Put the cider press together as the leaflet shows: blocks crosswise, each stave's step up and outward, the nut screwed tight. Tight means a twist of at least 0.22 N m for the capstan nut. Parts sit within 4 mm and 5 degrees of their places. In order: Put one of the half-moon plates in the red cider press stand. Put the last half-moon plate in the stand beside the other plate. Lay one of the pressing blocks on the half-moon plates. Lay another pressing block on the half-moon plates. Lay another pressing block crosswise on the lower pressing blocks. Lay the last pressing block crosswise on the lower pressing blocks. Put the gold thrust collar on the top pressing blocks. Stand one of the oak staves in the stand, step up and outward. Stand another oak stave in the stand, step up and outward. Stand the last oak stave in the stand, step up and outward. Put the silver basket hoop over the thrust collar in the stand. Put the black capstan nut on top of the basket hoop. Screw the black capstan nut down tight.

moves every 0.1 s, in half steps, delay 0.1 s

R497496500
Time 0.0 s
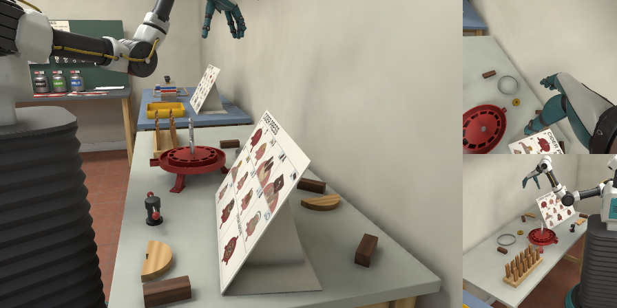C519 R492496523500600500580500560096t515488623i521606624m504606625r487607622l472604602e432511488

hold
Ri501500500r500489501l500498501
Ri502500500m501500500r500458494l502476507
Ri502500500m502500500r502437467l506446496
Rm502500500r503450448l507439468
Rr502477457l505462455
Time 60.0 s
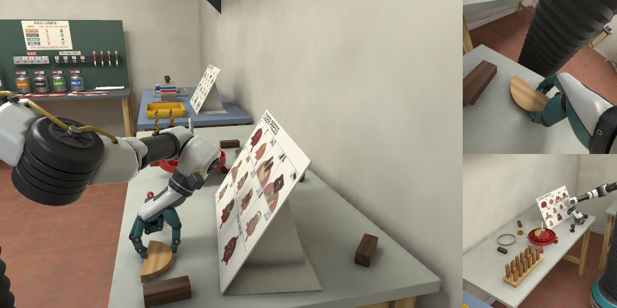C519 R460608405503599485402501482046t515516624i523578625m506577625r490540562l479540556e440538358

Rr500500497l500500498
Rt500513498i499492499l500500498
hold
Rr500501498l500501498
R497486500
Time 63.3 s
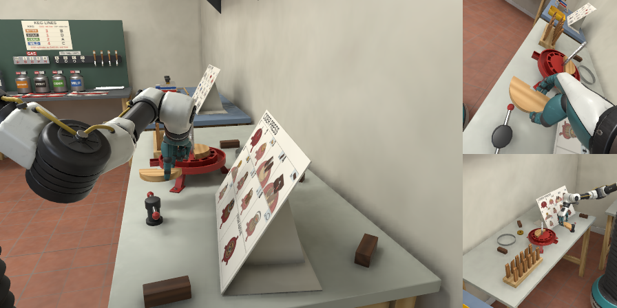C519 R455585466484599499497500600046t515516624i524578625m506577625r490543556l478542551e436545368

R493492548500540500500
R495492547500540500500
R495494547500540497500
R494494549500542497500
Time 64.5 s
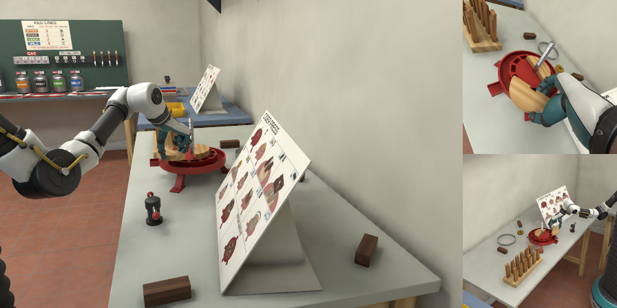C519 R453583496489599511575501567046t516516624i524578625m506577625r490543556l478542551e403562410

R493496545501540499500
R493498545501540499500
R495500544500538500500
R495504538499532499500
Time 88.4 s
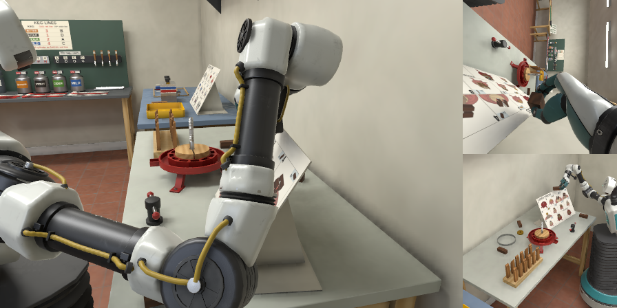C519 R514538414527567569412488546025t515527624i524567626m506567625r490542556l478541551e494565331

R438580551497484500500
R446582551497482500500
R448572547499482501500
R455554537499484501500
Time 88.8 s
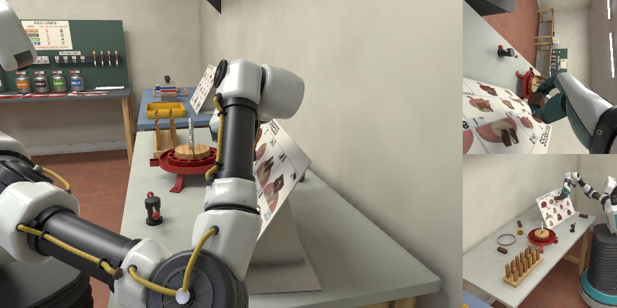C519 R500557425518569570407489535025t515527624i524567626m506567625r490542556l478541551e491570327

R467534523499488501500
R483516511499492501500
hold
hold
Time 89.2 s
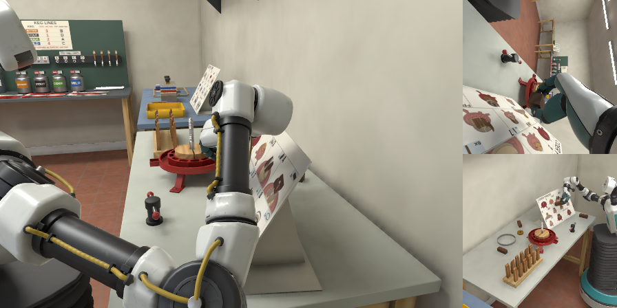C519 R496562428513570570405488529025t515527624i524567626m506567625r490542556l478541551e491575330

R497496500
hold
hold
R499496501
R499498501
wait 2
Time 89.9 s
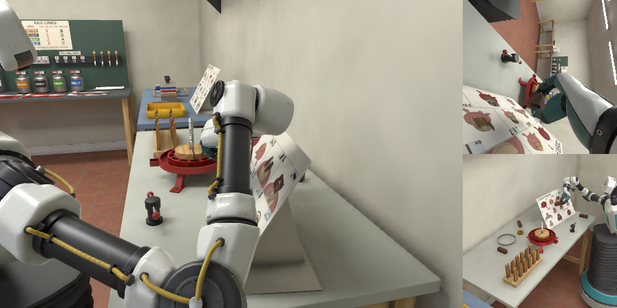C519 R496562428513570570405488529025t515527624i524567626m506567625r490542556l478541551e492575331

hold
B500502499
B500507496
Rt501515496i499490497m500493497r500501500 B500515493
R494494503 B499524488
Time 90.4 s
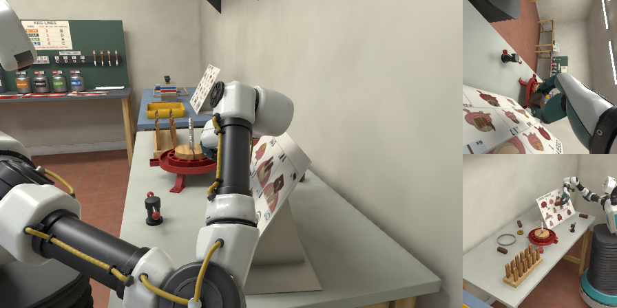C519 R496562428513570570405488530025t515527624i524567626m506567625r490542556l478541551e490575331

B499533484
B499541480
B499547478
B499554474
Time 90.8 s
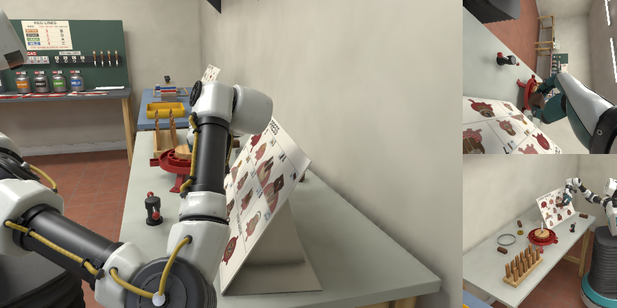C519 R487562431516570570407488533025t515526624i524566625m506567625r490543556l478542551e479575334

B500560471
B500564469
B500568467
R497496503 B500570466
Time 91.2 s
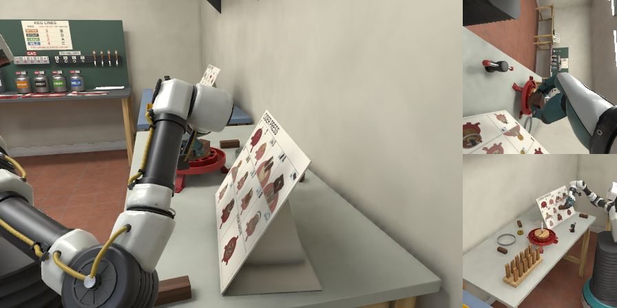C519 R474562438522570568410488541025t515526624i524566625m506567625r490543556l478542551e457575342

B500573464
B500575464
B499575464
B499574464
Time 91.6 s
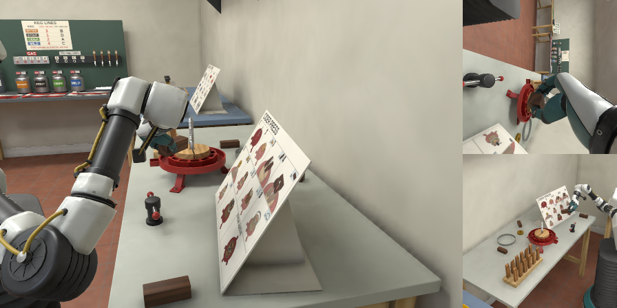C519 R455562448529570565415488551025t515526624i524566625m506567625r490543556l478542551e424576357

B500571466
B500568467
B500564469
B499559471
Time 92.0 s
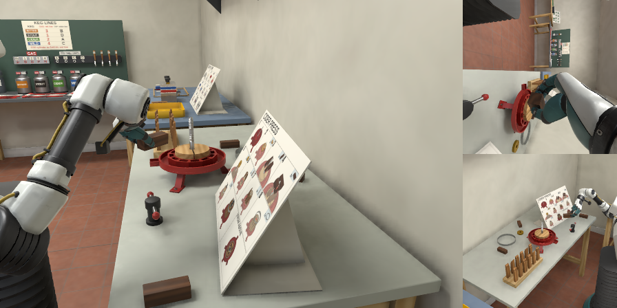C519 R442562458535570562420488558025t515526624i524566625m506567625r490543556l478542551e406575367

B499554474
B499547477
B500540481
B500533484
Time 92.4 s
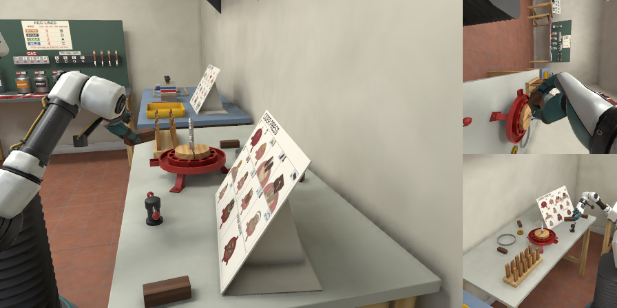C519 R430562468540570559425488565025t515526624i524566625m506567625r490543556l478542551e385575381

B499525488
B499516492
B500508496
hold
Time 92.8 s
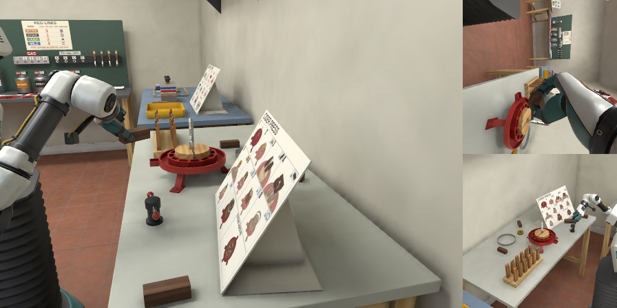C519 R425562473542570558427488567025t515526624i524566625m506567625r490543556l478542551e379575386

hold
hold
hold
hold
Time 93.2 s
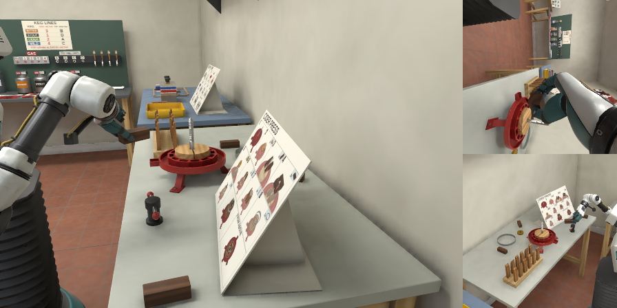C519 R426562472542570558427488567025t515526624i524566625m506567625r490543556l478542551e379575386

hold
hold
R502500517
R509504538500502500500
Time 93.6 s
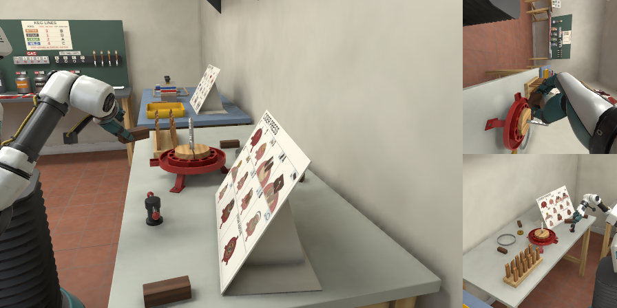C519 R426562473542570558427488567025t515526624i524566625m506567625r490543556l478542551e379575386

R514510564500508497500
R518514583499516496500
R517516591499520496500
R517516594500520497500
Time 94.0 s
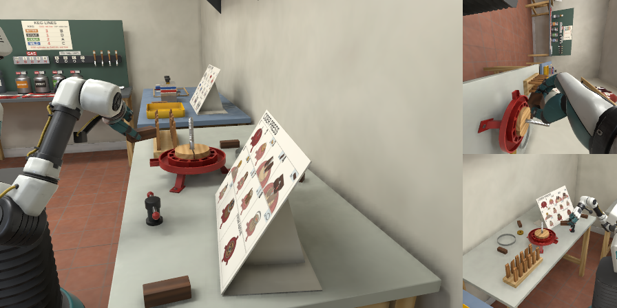C519 R429565486547569555432489572025t515526624i524566625m506567625r490543556l478542551e391593410

R515516594500520497500
R516516592499520496500
R519514590499520496500
R525516587499522496500
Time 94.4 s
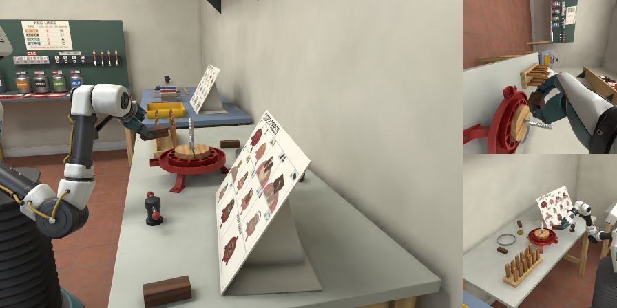C519 R434569505555568548442490581025t515526624i524566625m506567625r490543556l478542551e393606449

R533516582496526496500
R549514572492530497500
R562512560489532500500
R570514541487532501500
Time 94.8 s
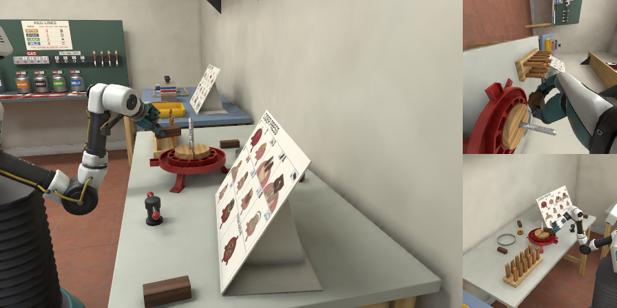C519 R443573520563569535458493590025t515526624i524566625m506567625r490543556l478542551e385605481

R566514529489528500500
R549514517490522498500
R529514511493514498500t503516496
R513508505
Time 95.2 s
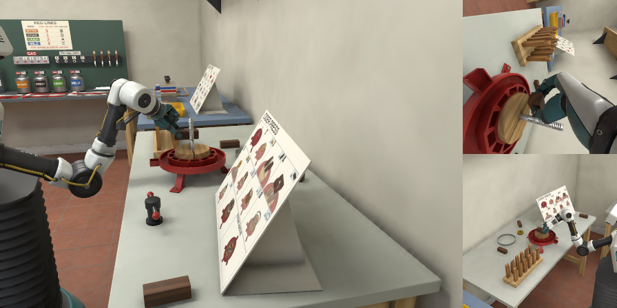C519 R455577525567572518474499597025t515526624i524566625m506567625r490543556l478542551e383600488

hold
hold
hold
R500504497502498496500
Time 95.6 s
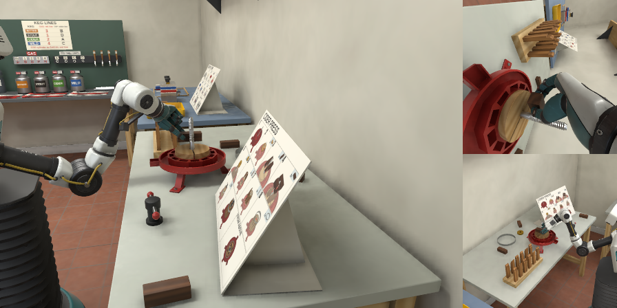C519 R456577526567572517476500597025t516526624i524566625m506566624r490543556l478542551e383600489

R503512497504496493500
R504518496504496493500
R503518497504496496500
R499516499
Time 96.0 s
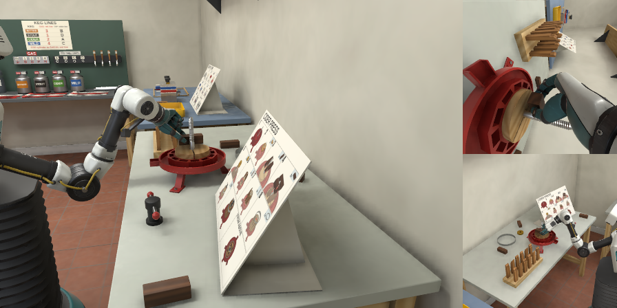C519 R457581525569569520473499596025t516526624i524566625m506566624r490543556l478542551e382603486

R497514500t501516496
R497506503
hold
hold
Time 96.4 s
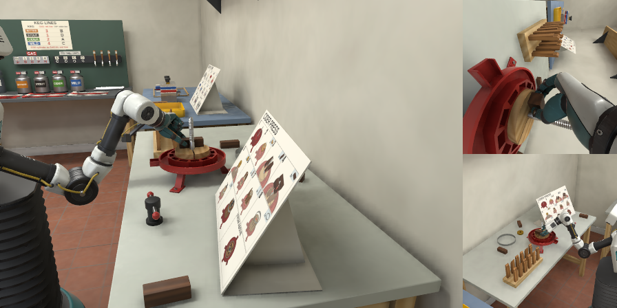C519 R457583525570569521473498596025t515526624i524566625m506567624r490543556l478542551e381606485

Rt502512497i499493498m500495498
Rt501504499i500498499m500498499
Rt500499500i500501500m500501500
Rt500497500i500503500m500503500
Rt500495500i500505500m500505500
Rt500483500i500518500m500517501r500498503l500500503
R497496500t500474500i501532499m500527501r500499503l500499503
Rt500472499i500538496m500529500r500498506l501498506
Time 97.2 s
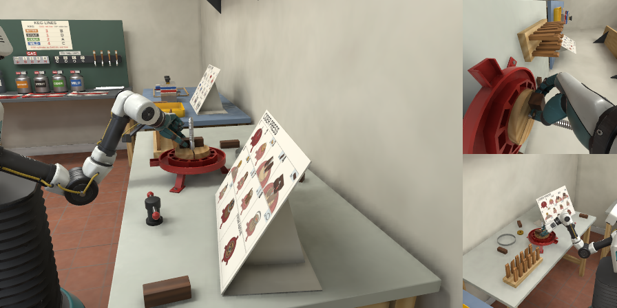C519 R457583525570569521473498596050t515514625i524579626m507579625r490542558l478541552e381606485

Ri499519498l500499503
Ri499503500l500500503
Ri500496502r500500502l500500502
Rr500500502
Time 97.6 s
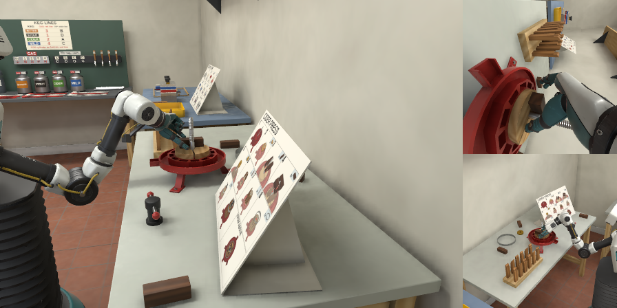C519 R457583525570569521473498596096t515491623i524604624m507603625r490541563l478540557e381606485

Rr500500502
Rr500500502l501500501
hold
hold
Rl500499501
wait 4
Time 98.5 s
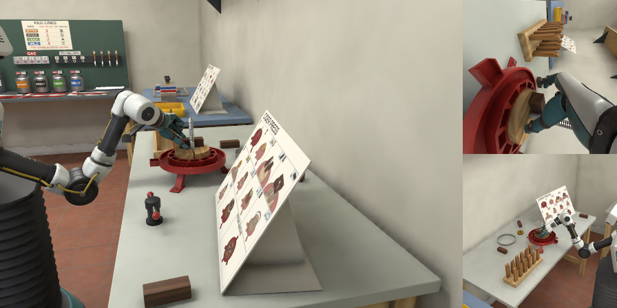C519 R457583525570569521473498596096t515491623i524603625m507603625r490541566l478539560e381606485

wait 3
R496494501
R487480498
R479466495
R479458492
R483462488499502501500
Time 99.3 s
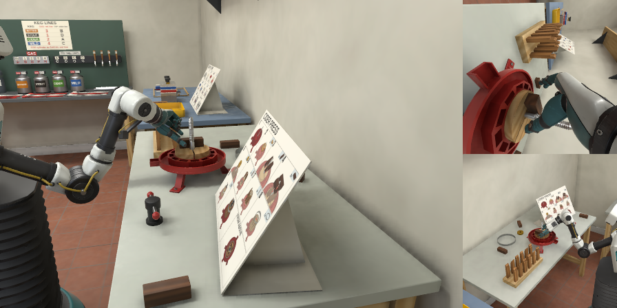C519 R455578524570568521473498596096t515491623i524603625m507603625r490541566l478539560e382604486

R491468464500508506500
R499472438503514509500
R505482412502522514500
R508494398501528518500
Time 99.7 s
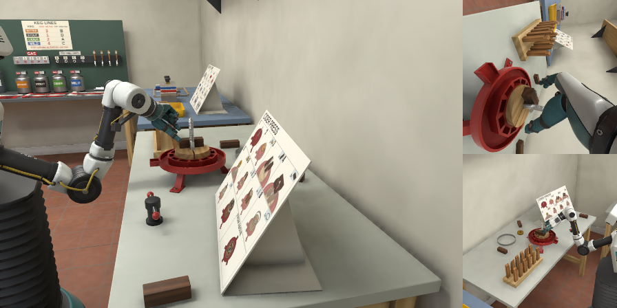C519 R454573512567572515482496598096t515491623i524603625m507603625r490541566l478539560e388603478

R510506391499532520500
R511512390499532520500
R511514393498532521500
R513514394498532521500
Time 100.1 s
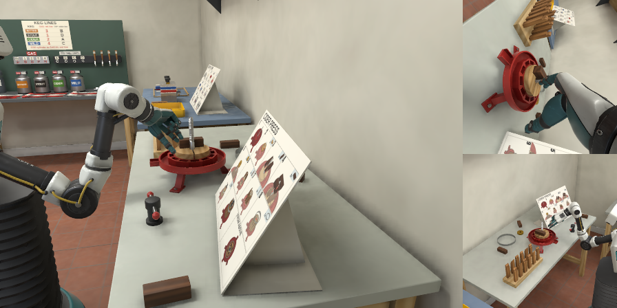C519 R457576489558582501505495600096t515491623i524603625m507603625r490541566l478539560e393605456

R513514391501534521500
R514514390504534521500
R514514390505534520500
R514514390505532520500
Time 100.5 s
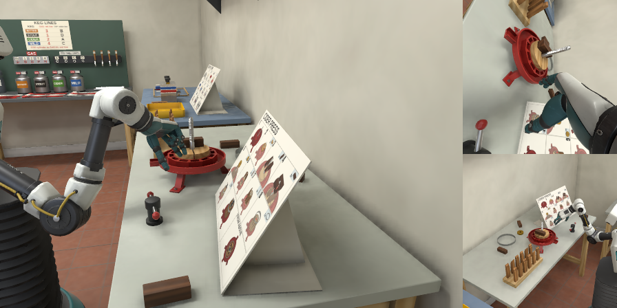C519 R460580465543590490530496595096t515491623i524603625m507603625r490541566l478539560e393602430

R513514391505532520500
R513514389507534519500
R513514389509534519500
R514516387511534517500
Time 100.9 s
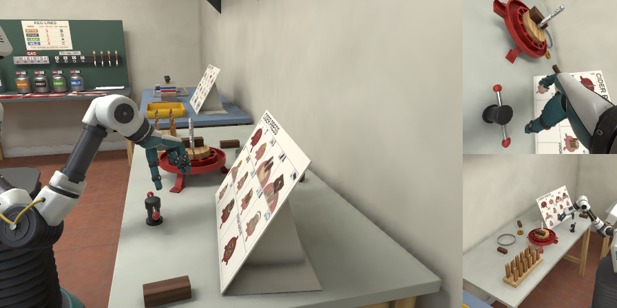C519 R462584445529595486549497587096t515491623i524603625m507603625r490541566l478539560e389596410

R514516387511534517500
R513514389512532516500
R513514389512532516500
R513514386514534515500
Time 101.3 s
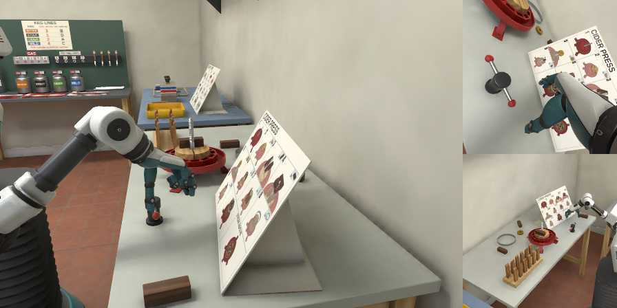C519 R465589419512599490571498571096t515491623i524603625m507603625r490541566l478539560e377581386

R513516386515534513500
R511516387515534513500
R511518387517534512500
R511518387517534512500
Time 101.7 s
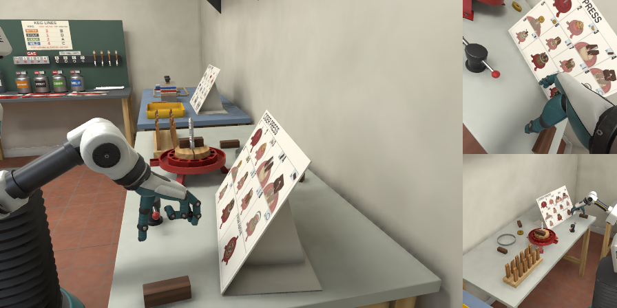C519 R468593396501600501586499551096t515491623i524603625m507603625r490541566l478539560e372572380

R510520391517532509500
R507524405515528507500
R505522429510522504500
R501518458506514503500
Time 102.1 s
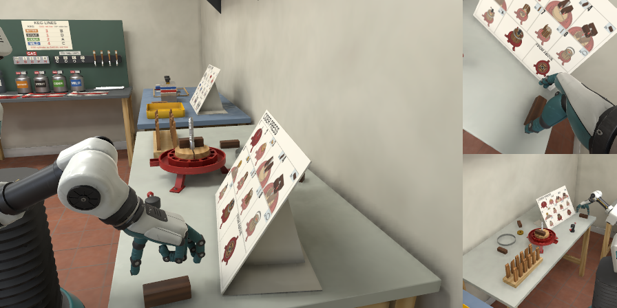C519 R470598376496599512595499533096t515491623i524603625m507603625r490541566l478539560e376573383

R498510480501506501500
hold
hold
hold
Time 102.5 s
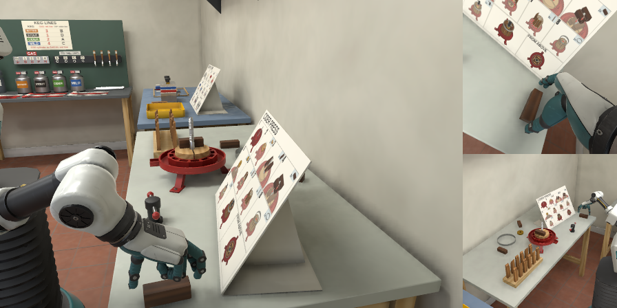C519 R470600373496599513595500530096t515491623i524603625m507603625r490541566l478539560e377574384

hold
hold
R494494503
R493494504
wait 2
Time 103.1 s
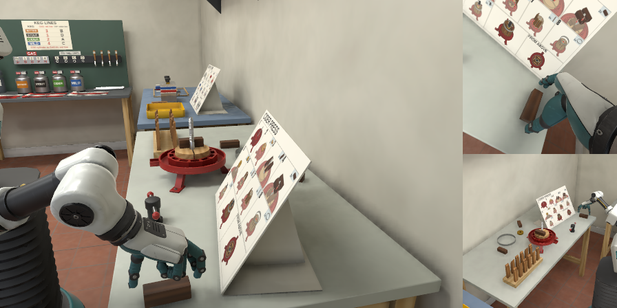C519 R470599374496599513595500530096t515491623i524603625m507603625r490541566l478539560e377573383

hold
R496510501
R496524501
R496530501
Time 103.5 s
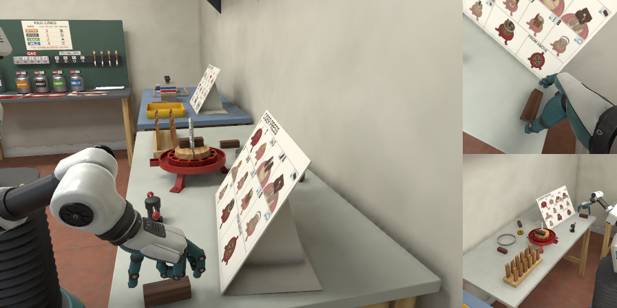C519 R470601373496599513595500530096t515491623i524603625m507603625r490541566l478539560e376574383

R496524501
R496514501
hold
hold
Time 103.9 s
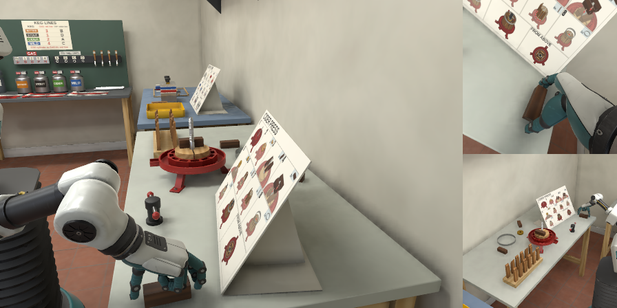C519 R470606373496599513595500530096t515491623i524603625m507603625r490541566l478539560e375575383

hold
Rt500508501i500488500m500488500
hold
Rt500507501i500496500m500495500
Rt500502500i500501500m499500500
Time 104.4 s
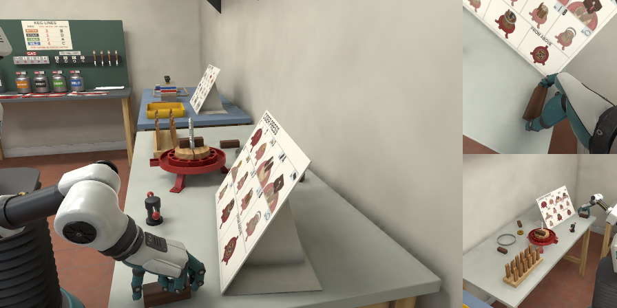C519 R470606373496599513595500530082t515496624i524593625m507593625r490541566l478539560e375575383

Rt501508501i499497500m500497500r500500499l501500499
Rt501514502i499492501m500492500r500500497l501500497
Rt500518502i499490501m500489500
Rt500518501r500500497l501500497
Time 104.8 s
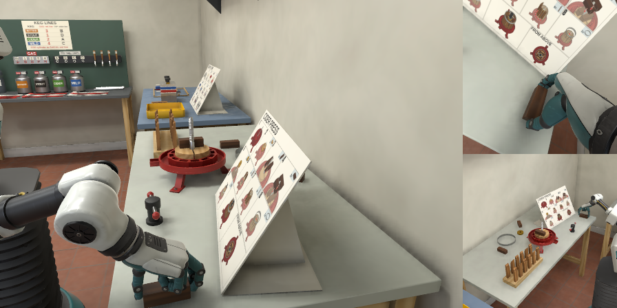C519 R470606373496599513595500530080t515499625i523593625m506594625r490541564l479539558e375575383

Ri500490501r500500497l501501497
hold
Rr500500497l500500498
Rl500500498
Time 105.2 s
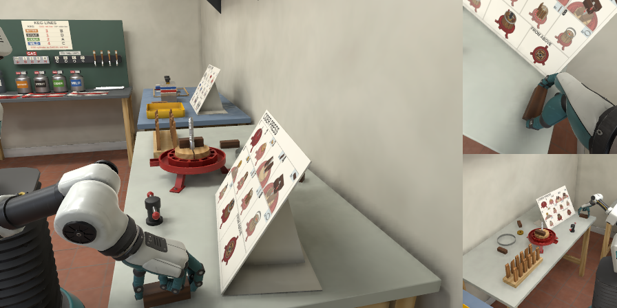C519 R470606373496599513595500530079t515499625i524593626m506593625r490540560l479539554e375575383

Rr500501497l500500498
hold
R494486503
R494470506r500501498l500501499
R495454521
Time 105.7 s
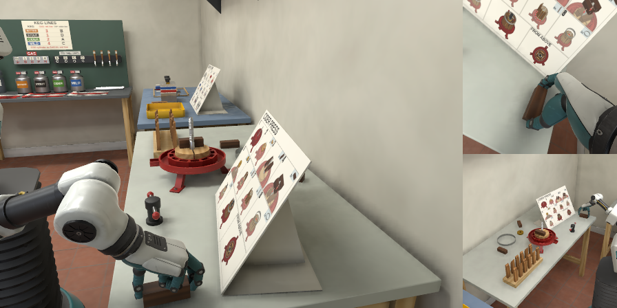C519 R470604374496599513595500530079t515499625i524593626m506593625r490541557l479540552e375574383

R495450547500502500500
R494456575
R492466596r499501499l500501499
R491472610
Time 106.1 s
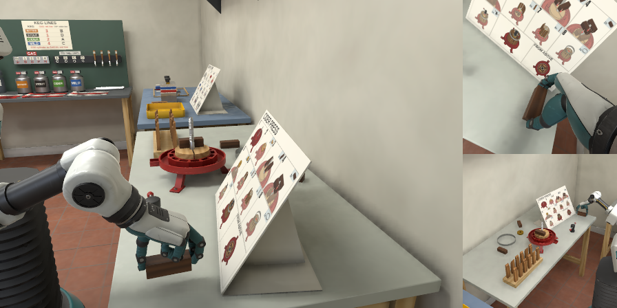C519 R470596387496599513596500529079t515499625i524593626m506593625r490542556l478541551e373573381

R493476614501502501500
R494478616
R494476616
R496476614501500499500
